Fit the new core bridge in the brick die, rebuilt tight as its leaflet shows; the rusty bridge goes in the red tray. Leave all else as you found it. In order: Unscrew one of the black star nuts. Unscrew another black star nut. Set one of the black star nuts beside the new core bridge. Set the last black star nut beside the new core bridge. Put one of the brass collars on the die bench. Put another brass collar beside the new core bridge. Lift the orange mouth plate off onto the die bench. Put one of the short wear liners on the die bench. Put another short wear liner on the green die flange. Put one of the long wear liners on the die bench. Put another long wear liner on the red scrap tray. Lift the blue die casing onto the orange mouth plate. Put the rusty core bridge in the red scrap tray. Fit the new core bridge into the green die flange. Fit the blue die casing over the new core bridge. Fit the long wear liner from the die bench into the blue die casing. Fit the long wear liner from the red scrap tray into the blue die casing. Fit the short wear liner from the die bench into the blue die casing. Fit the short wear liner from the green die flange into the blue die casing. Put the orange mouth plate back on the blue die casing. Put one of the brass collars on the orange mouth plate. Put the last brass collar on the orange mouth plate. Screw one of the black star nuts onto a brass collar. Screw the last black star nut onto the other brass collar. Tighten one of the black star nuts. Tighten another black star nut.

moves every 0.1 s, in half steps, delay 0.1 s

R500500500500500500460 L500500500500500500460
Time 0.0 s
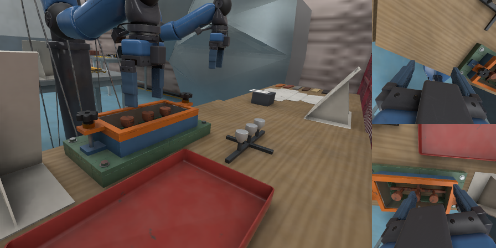C521 R477529364500600500460500408094e411485407 L532515469500600500460500408094e464481505

R490500508 L491502495
R476498521500502500500 L479506485
R453498539500504500500 L455512475500502500500
R430498555500504500500 L430518466500504500500
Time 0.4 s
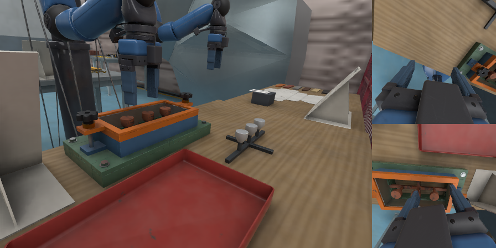C521 R472529368500600500458500409063e406487411 L527517466500600500459500409082e461482504

R417496567500506500500 L412522476500506500500
R414496570500506500500 L404522492500506500500
R416496569500506500500 L400524509498504501500
R418498568501506502500 L402526519498504501500
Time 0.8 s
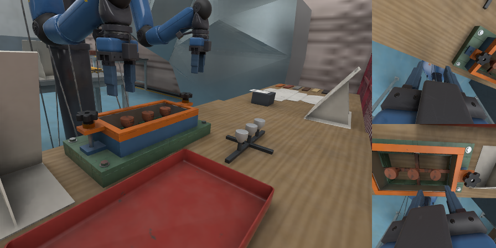C521 R453528383501600499454500411054e387490423 L506522463500600500456500410054e446487510

R432498556501504502500 L406524524500506500500
R453500539500504500500 L410522522500506500500
R475500519 L427520517
R492500506 L451514512501502502500
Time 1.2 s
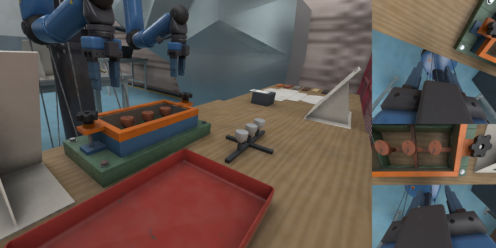C521 R442528392501600499452499412054e375489431 L487527468501600500453500412054e431490521

R500500500503500501500 L474506506
hold
hold
L500500500
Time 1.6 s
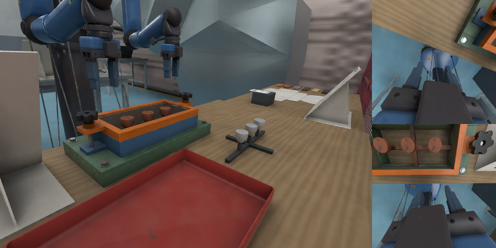C521 R442528392500600500452500412054e375489431 L484528468500600500452500412054e429490523

hold
hold
E499498
E496488
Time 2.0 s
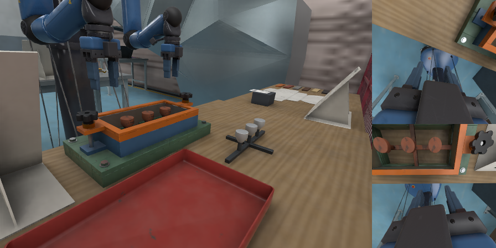C521 R442528392500600500452500412054e375489431 L484528468500600500452500412054e429490523

E492477
E491475
hold
hold
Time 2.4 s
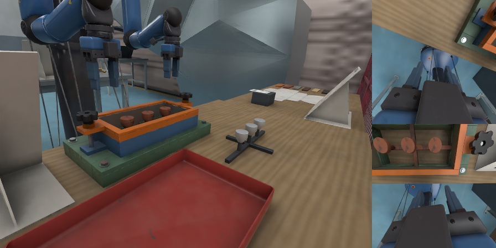C521 R442528392500600500452500412054e375489431 L484528468500600500452500412054e429490523

hold
hold
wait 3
B502499499
B507497495
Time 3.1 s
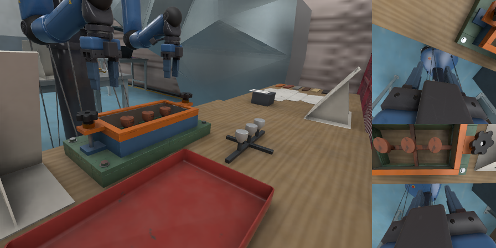C521 R442528392500600500452500412054e375489430 L484528468500600500452500412054e429490522

B514494488
B522490482
B528486478
B532484474
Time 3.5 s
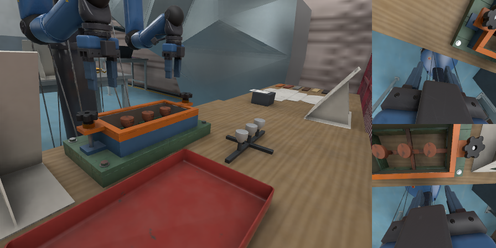C521 R443527384500600500448500414054e379489424 L488528459500600500448500414054e438490513

B534484472
B535484472
B534484472
B530486475
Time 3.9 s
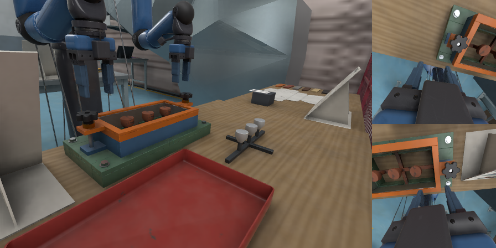C521 R446528366500600500441500419054e385489412 L497528437500600500441500419054e451490496

B524488480
B518491485
B511495491
hold
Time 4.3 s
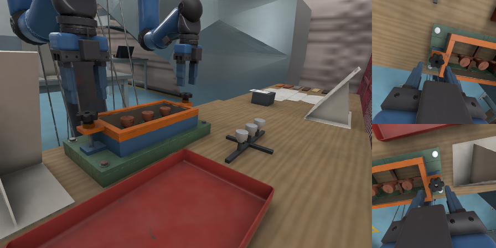C521 R446528354500600501437500423054e387489405 L501528422500600500437500422054e458490486

hold
R496508508 L496510508 B500500500
R496524505 L495526506
R498540501 L497538502
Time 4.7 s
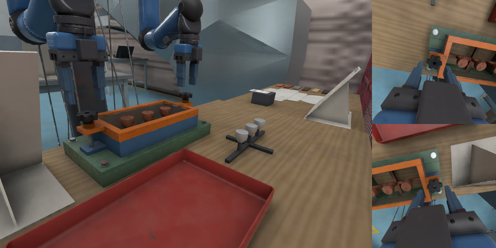C521 R445529355500600500437500423054e387489406 L501530423500600500437500423054e457490487

R499546498500500500500 L499544498
R497538500 L500540500
R498526501499506498500 L500528503499506498500
R500512503497542500500 L500512503497542500500
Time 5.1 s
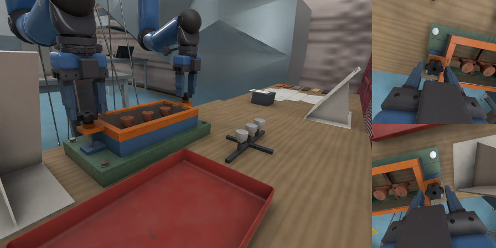C521 R445538355500600500436500423054e385489407 L501538423500600500436500423054e456490488

R500502503498578501500 L498502501500580500500
R500500500500594500500 L500500500500594500500
R502500499502598499500 L500500497500596500500
R502500499500598500500 L502500499500598500500
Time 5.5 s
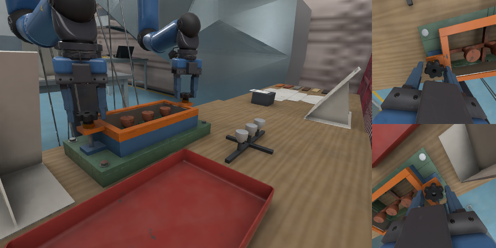C521 R445539355500600499404500471054e385489407 L501539423500600499404500470054e456490489

R500500500500598500500 L500500500500598500500
R500498500500598500500 L498500501500598500500
R498498501500598500500 L498498501502598499500
R500500500499598498500 L500498500502598499500
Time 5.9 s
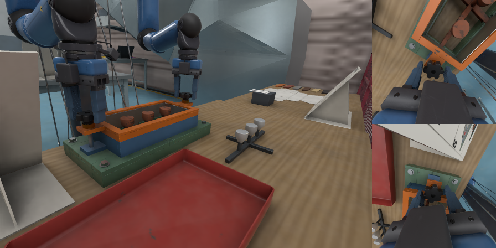C521 R445539355499600500410500544054e385489407 L501540423500600500410500544054e456490488

R500500500499598498500 L500500500500598500500
R500500500500598500500 L500500500500598500500
R500500500500598500500 L500500500500598500500
R498500501500598500500 L500498500500598500500
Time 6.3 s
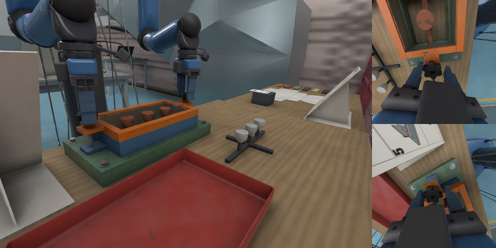C521 R446539355500600500464500593054e385489407 L501540423500600500464500593054e456490488

R498500501500590500500 L498498501500592500500
R498498501500556500500 L498498501500558500500
R500498500500520500500
hold
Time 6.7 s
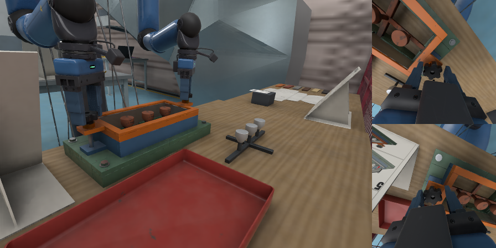C521 R445539355500600500516500599054e385489407 L500539423500600500517500599054e456490488

hold
R500500500500498500460 L500500500500500500460
R500500500500500500460 L500500500500500500460
R500500500500500500460 L500500500500500500460
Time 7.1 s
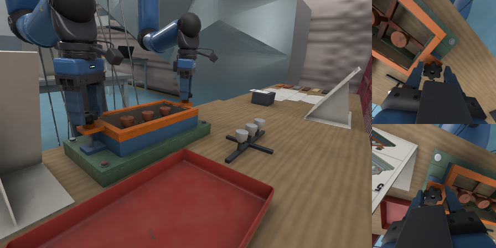C521 R445539355500600500516500599054e385489407 L501539423500600500517500599054e456490488

R500500500500500500460
R500498507502498499460 L501500502500500500460
R500498507502498499490 L501500504500500500490
R500498507502492499490 L501500504500492500490
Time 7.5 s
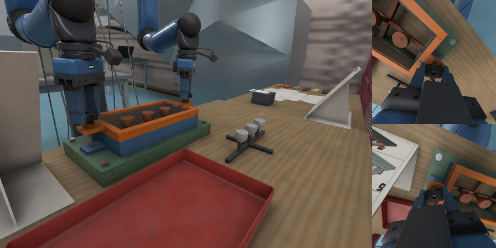C521 R445539354500600500516500599042e385489407 L500539422500600500517500599042e456490488

R500500507500454500490 L501500504500454500490
R500500507500414500500 L501500504500414500500
R500500507501396502500 L501500504500396500500
R500500507501392502500 L502500506500392500500
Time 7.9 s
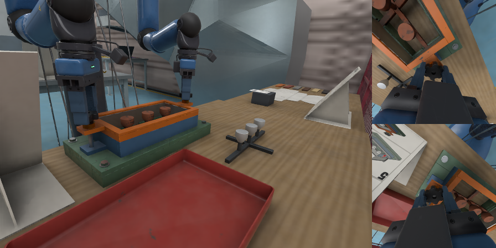C521 R445539354500600499474500596042e385489407 L500539422500600500474500596042e456490488

R500500507501392502500 L500500507500392500500
R500500510501390502500 L500500507498390501500
R500500510501390502500 L500500507498390501500
R500500510501392502500 L500500507500392500500
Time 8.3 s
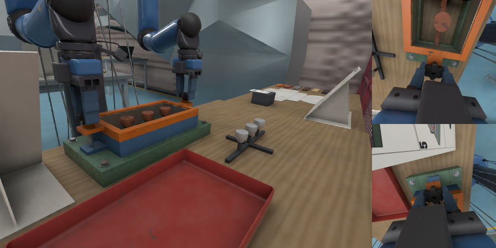C521 R445539354500600499412501547042e385489407 L501539422500600500412500547042e456490488

R500500510500392503500 L499500508500392500500
R498500511498390501500 L499500508498392501500
R498500511500390503500 L499500508498392501500
R497502510500392503500 L499500508500390500500
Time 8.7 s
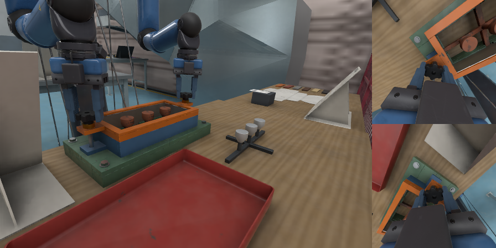C521 R446539354501600499405500468042e385489407 L501539422500600499405500468042e456490488

R495502511500392503500 L499500508500392500500
R495502511500392503500 L497500510500392500500
R495502511500392503500 L496500508498392501500
R494502509500392503500 L496502508498392501500
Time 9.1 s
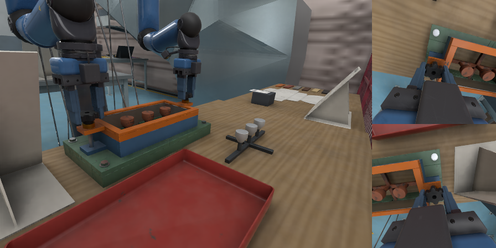C521 R446539354501600500458500409042e385489407 L501539422500600499459500409042e456490488

R494502509498392501500 L496502508498392501500
R496502508497390502500 L496502508498390501500
R495502506497392502500 L497502507498392501500
R495502506498392501500 L496502505498392501500
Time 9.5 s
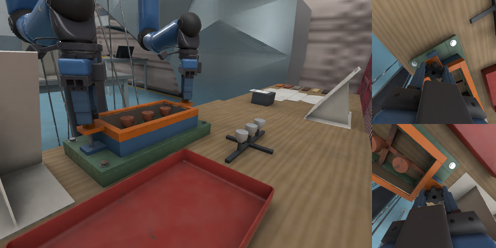C521 R446539354501600500537500407042e385489407 L501539422501600500538500407042e456490488

R495502506498392501500 L496502505497390500500
R495504506497400500500 L496502505497392500500
R496504505497436500500 L496502505497392500500
L498502504497392500500
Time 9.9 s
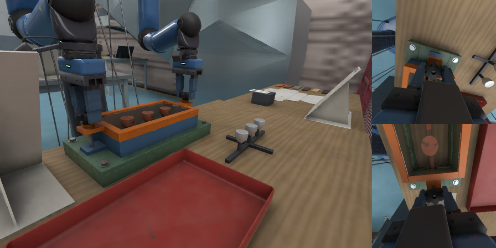C521 R446539355501600500590500457042e385489407 L501539422500600500593500464042e456490488

L498502504497392500500
R496504505500498500514 L498502504499400498514
R496504505500498500512 L498502504500436500512
hold
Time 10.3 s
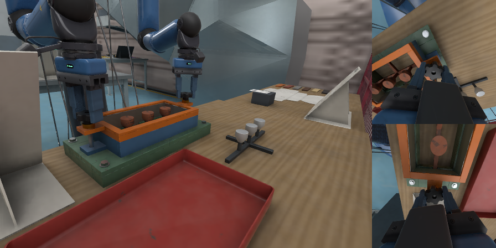C521 R446539355500600500592500461042e385489407 L501539422500600500593500537042e456490488

hold
hold
L501500502499498498500
R500498500499506498500 L500500500499506498500
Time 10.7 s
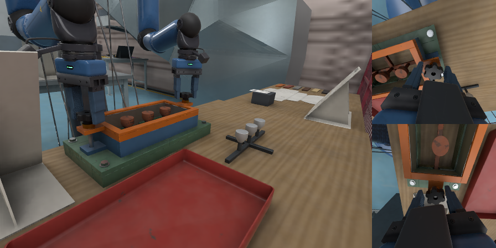C521 R445540355500600500592500461054e385489407 L500539423500600500591500541054e456490489

R500498497500542500500 L500500500500544500500
R500500497500580500500 L502500499500584500500
R500500500500596500500 L500500497500602500500
R500500500500600500500 L499498498500606500500
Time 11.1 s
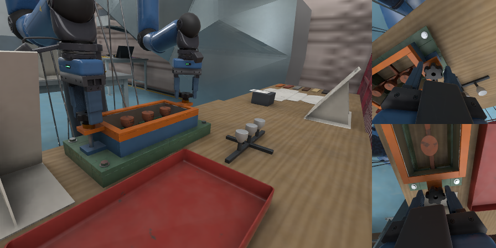C521 R445540355501600500569499428054e385489407 L501540423501600500600499500054e456490489

R500500500500600500500 L500498500500606500500
R500500500500600500500 L500500500502606499500
R500500500500600500500 L500500500502606499500
R499500498500600500500 L502500499500606500500
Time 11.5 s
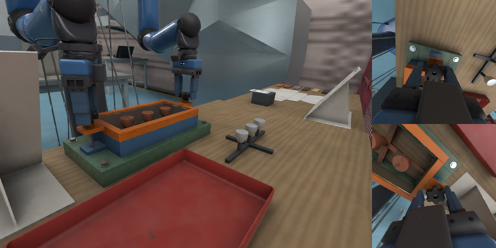C521 R445540355500600499500499400054e385489407 L501539423501600500569499427054e456490489

R499498498500600500500 L502500499500606500500
R502498499500600500500 L500500500500606500500
R502500499499600498500 L500500500500606500500
R500500500499598498500 L500500500500604500500
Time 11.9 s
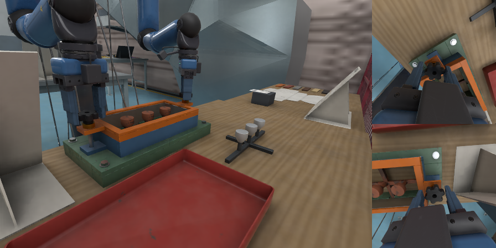C521 R446539355500600499431499428054e385489407 L501539423500600499495499400054e456490489

R500500500502600499500 L499500498500604500500
R500500500502600499500 L499498498502606499500
R500500500500600500500 L500498500502606499500
R500500500500600500500 L500500500500606500500
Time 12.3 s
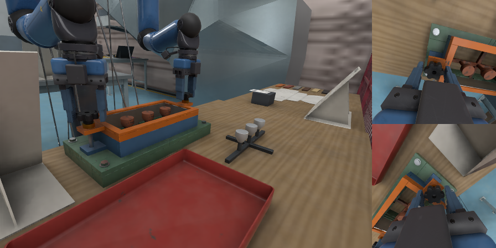C521 R445540355500600500400500496054e385489407 L501539422500600499424500435054e456490488

R500498500500598500500 L500500500500604500500
R500498500500598500500 L500500500500606500500
R500500500500600500500 L500500500500606500500
R499500498499600498500 L500500500502606499500
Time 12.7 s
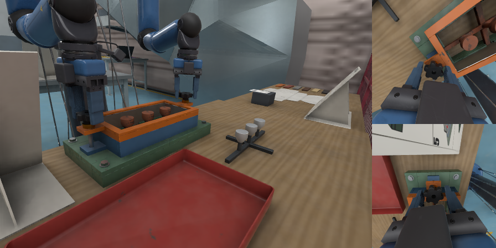C521 R446539355499600500424500565054e386489407 L501539422500600499400500509054e456490488

R500500497499600498500 L499500498500606497500
R500500500500592500500 L499500498500604500500
R500500500500558500500 L500500500500604500500
R500500500500520500500 L502498499500606500500
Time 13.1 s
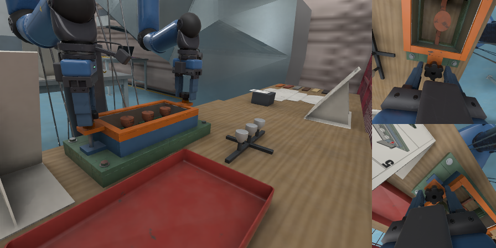C521 R445540354500600500484500599054e386489407 L501540422500600500437500578054e456490488

L500498500500606500500
L500500500500598500500
L500500500499560498500
L500500500499522498500
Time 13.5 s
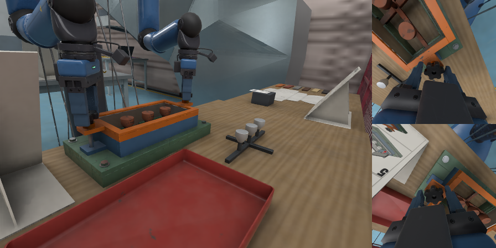C521 R446540354500600500488500599054e386489407 L501539422500600500506500600054e456490488

hold
R500498500500500500460 L500500500500498500460
R500498500500500500460 L500500500500498500460
R500500500500500500460 L500498500500500500460
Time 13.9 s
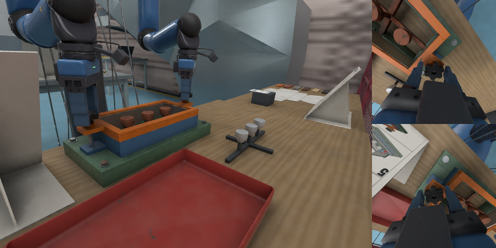C521 R446539354500600500488500599054e386489407 L501540422500600499510500599054e456490488

hold
L500500500500500500460
R500500500500500500490 L500500500500500500490
R500500500500500500490 L500500500500500500490
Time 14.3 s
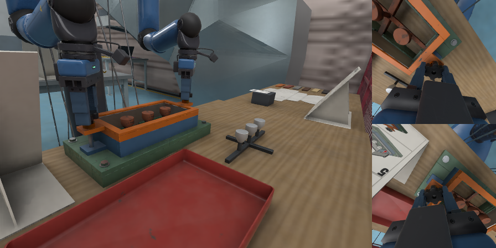C521 R446540354500600500488500599043e386489406 L501539422500600500510500599042e456490488

R500500500500500500490 L500500500500500500490
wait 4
R500500500500458500500 L500500500500454500500
R500500500500416500500 L500500500500410500500
R500500500500402500500 L500500500500396500500
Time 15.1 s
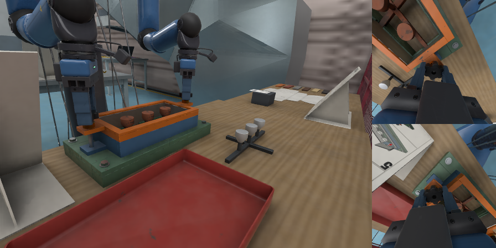C521 R446539354500600500458500591042e386489407 L501539422500600500477500597042e456490488

R500500500500400500500 L500500500498396501500
R500500500500400500500 L499500498498394501500
R500500500500400500500 L500500497498394501500
R500500500500400500500 L500500497498394501500
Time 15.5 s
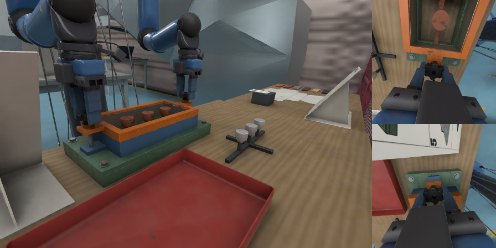C521 R446539354500600500407500537042e386489407 L501539422500600500414500551042e456490488

R500500500500400500500 L500500497498394501500
R500500500500400500500 L500500497498394501500
R500500500500400500500 L500500497497394500500
R500500500498400501500 L502500499497394500500
